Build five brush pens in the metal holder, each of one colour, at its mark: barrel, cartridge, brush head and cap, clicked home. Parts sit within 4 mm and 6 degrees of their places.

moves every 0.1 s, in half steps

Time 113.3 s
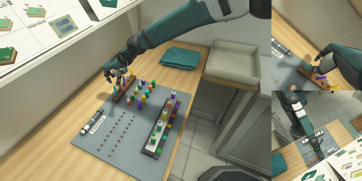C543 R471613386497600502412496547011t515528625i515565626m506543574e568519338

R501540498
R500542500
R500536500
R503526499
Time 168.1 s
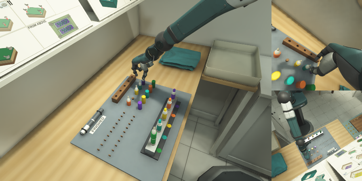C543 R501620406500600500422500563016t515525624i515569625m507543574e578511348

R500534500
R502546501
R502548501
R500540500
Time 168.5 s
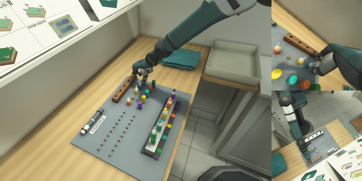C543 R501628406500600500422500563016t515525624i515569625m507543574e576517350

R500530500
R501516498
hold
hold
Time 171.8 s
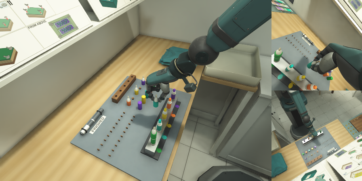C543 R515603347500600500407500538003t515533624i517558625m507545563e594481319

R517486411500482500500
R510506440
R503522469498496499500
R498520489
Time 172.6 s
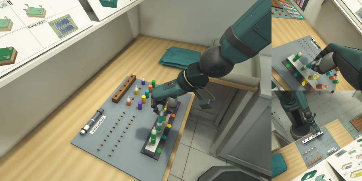C543 R518604334500600500405500530003t515533624i517558625m507545563e595480314

R497510501499500502500t502510497i501489496
R497520501t502511497i501488496
R497524501501500503500
R497520501
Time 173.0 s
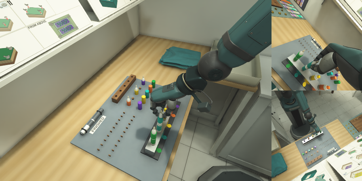C543 R517607334499600500405499530003t516533624i516558625m507545563e593481315

R500518500t502512497
R501516498
R503516499
R503518499
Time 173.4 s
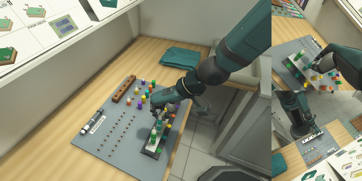C543 R517610334498600500405498530003t516534624i516558625m507545563e590483315

R503522499
R503524499
R502520501
Rt500511497i502488496
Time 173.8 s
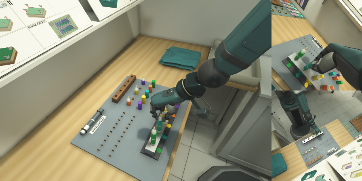C543 R517612334497600500405497530003t517534624i516558625m507545563e589484316

hold
R503518499
R503516499499500497500t500508497i501491497
R503510499t500503499i500497499
R500502500t500499500i500501500
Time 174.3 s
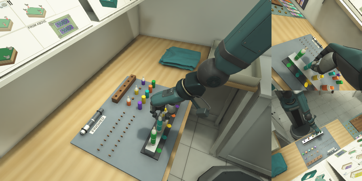C543 R517611334498600500405498530004t516533624i516558625m507545563e589484316

R500488500t500497500i499503500
R500470504t500495500i499505500
R505458525499504497500t500492500i500510500m500500502
R507458552500510496500t500495500i500508500m500499507
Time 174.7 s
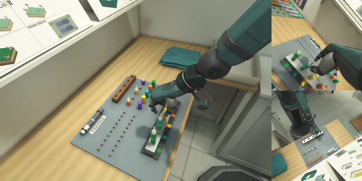C543 R518605337500600500405499532014t516527624i515566625m507544564e594481315

R502488579499516494500t499497500m500499505
R490518598499518494500i500501500m499500506
R474532604499518497500m499500505
R461530606502516501500m500500505
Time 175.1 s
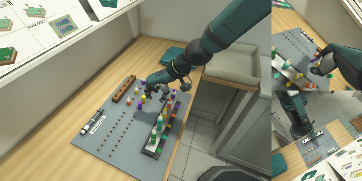C543 R514608357502600499410502543016t515525624i515569625m506543572e591485323

R453526603501514503500m500500502
R450526601502514504500m500500502
R450526601502512504500m500500501
R452528602502512504500
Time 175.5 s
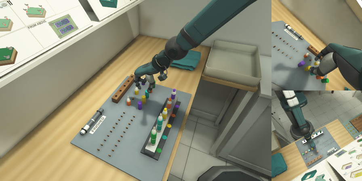C543 R503614378501600500414501552016t515525624i515569625m506543574e582496333

R458528599501512503500
R464530593502510501500
R474524574502506501500
R485516550502504501500
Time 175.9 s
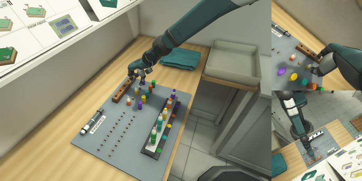C543 R496619395501600500418501557016t515525624i515569625m506543574e577508342

R493508526
hold
hold
hold
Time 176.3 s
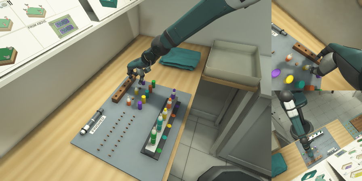C543 R496620397500600500418500558016t515525624i515569625m506543574e576510344

R502516501
R502534501
R500546500
R500548500
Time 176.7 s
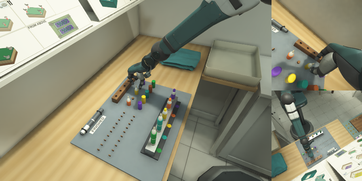C543 R496627397500600500418500558016t515525624i515569625m506543574e575514345

R500540500
R500530500
R501516498
R501506498
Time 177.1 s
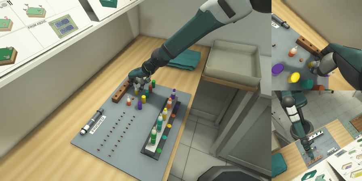C543 R496633397500600500418500558016t515525624i515569625m506543574e573518346

R500500500
hold
Rt500504500i500496500
hold
Ri500496500
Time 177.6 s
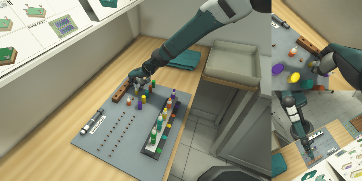C543 R496633397500600500418500558011t515528624i516566625m506543574e573518346

Rt500503500i500495500
Rt500503500
Ri500495500
Rt500503500i500495500
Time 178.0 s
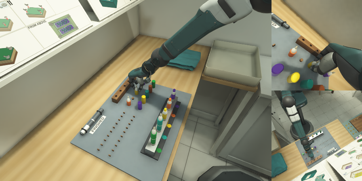C543 R496632397500600500418500558006t515531624i516561625m506543574e573518346

Rt500503500i501495500
Ri501495500
Ri500497499
Rt501506498i501493497m500500497
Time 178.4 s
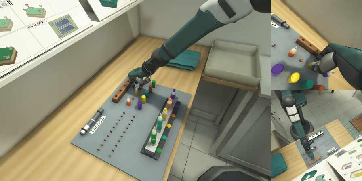C543 R496632397500600500418500558004t515531624i516558626m506543574e573518346

Rt501510497i502490496
R500496500m500500497
R501476498m500500497
R505456492t501510497m500500497
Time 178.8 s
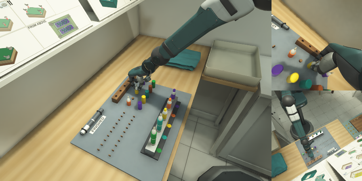C543 R496629396500600500418500558003t515532624i517557625m506544570e573517346

R519446467m500500497
R532446442500496500500
R543448425500494500500i501490497m500500497
R547454419500492500500
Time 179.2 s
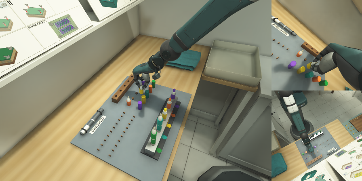C543 R503618384499600500417499555002t516533624i517557625m507544567e579503340

R547458416498492499500
R546458418499490497500m500500497
R547458416499490497500
R547458416498490499500
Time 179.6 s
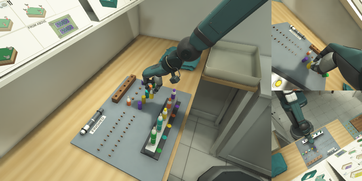C543 R513609367500600501413499549002t516533624i517557625m507544564e587490330

R545458415498490499500m500501499
R544460416498488499500
R541468424498490499500
R534478436498490499500
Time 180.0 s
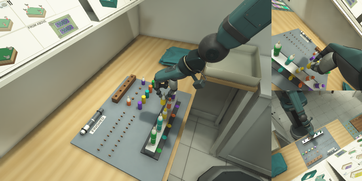C543 R523602351499600500410499543003t516533624i517557625m507545563e598480320

R519500460
R506518483
R500518496
hold
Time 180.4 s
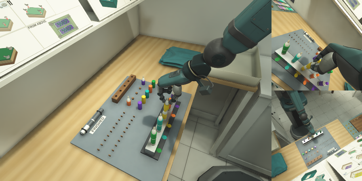C543 R524604348500600500409500541003t516533624i517557625m507545563e598479318

hold
hold
hold
R497510501t502511497i501490496
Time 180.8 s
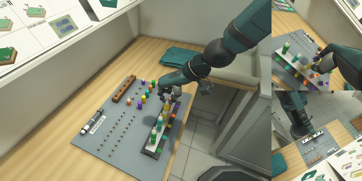C543 R524604347500600500409500541003t516533624i517557625m507545563e598479318

R497520501t502512497i501489496
R496522502502500501500i501488496
R497518501
R500516500t502512496
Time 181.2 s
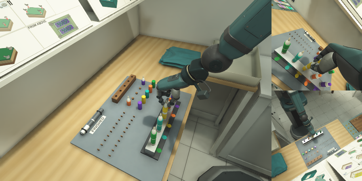C543 R524608348499600500409499541003t516533624i516557625m507545563e595481320

R503518499500500500500
R503522499
R503524499
R503522499
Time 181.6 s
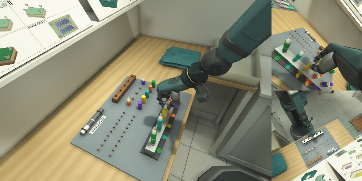C543 R524610348499600501409499541003t516533624i516557626m507545563e593482321

hold
hold
R501508498t501506499i501494498
R500498500t500501500i500500501
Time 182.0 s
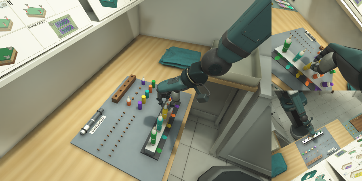C543 R524610347499600500409499541004t516533624i516558626m507545563e593483321

R500480500t500498500i500502500
R500460504t500496500i500504500
R496440526501502498500t500491500i499510499m500500502
R488438549500504496500t499493500i499510499m500499505
